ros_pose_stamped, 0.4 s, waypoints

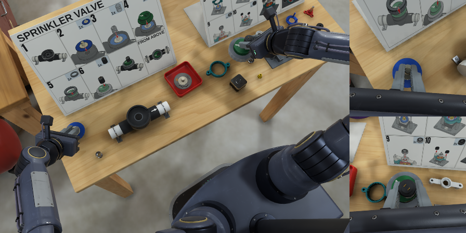R 470 -279 97, 64 6 -76, 10 -100 0, 27. L 534 340 31, 45 -44 -77, -69 -72 0, 10. Base. Camera 135 213 936, 28 -18 -94, -54 -84 0
right_pose: {position: {x: 0.4705, y: -0.2791, z: 0.0972}, orientation: {x: -0.938, y: -0.046, z: -0.344, w: 0.016}}
right_gripper: {position: 0.0274}
left_pose: {position: {x: 0.5339, y: 0.3401, z: 0.0308}, orientation: {x: 0.873, y: -0.353, z: 0.311, w: 0.126}}
left_gripper: {position: 0.0103}
base: {forward: 0.0000, left: 0.0000, turn_left: 0.000}

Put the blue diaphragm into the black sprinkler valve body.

right_pose: {position: {x: 0.4705, y: -0.2789, z: 0.0976}, orientation: {x: -0.938, y: -0.046, z: -0.344, w: 0.016}}
right_gripper: {position: 0.0001}
left_pose: {position: {x: 0.5329, y: 0.3366, z: 0.0798}, orientation: {x: 0.873, y: -0.353, z: 0.312, w: 0.125}}
left_gripper: {position: 0.0004}
